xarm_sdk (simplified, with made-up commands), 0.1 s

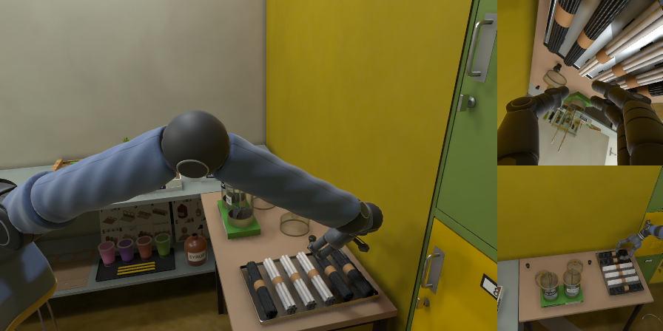R 554 -902 915, 48 50 -72, -87 36 -33, 38, tips 0 -31 176, 15 29 178, -15 29 178. Base. Camera -431 -1077 1603, 84 36 -39, 39 -92 -2
arm.set_servo_cartesian([553.9, -901.7, 915.1, -155.6, 37.4, -97.2])
arm.set_gripper_position(210)
arm.move_thumb(0.0, -30.7, 176.1)
arm.move_index(15.2, 29.5, 178.1)
arm.move_middle(-15.2, 29.3, 177.8)
base.move(0.0, 0.0, 0.0)

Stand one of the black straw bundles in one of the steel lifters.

arm.set_servo_cartesian([538.0, -937.4, 892.4, -170.6, 37.5, -117.1])
arm.set_gripper_position(211)
arm.move_thumb(0.0, -30.8, 176.1)
arm.move_index(15.2, 29.5, 178.0)
arm.move_middle(-15.2, 29.4, 177.7)
base.move(0.0, 0.1, 0.0)
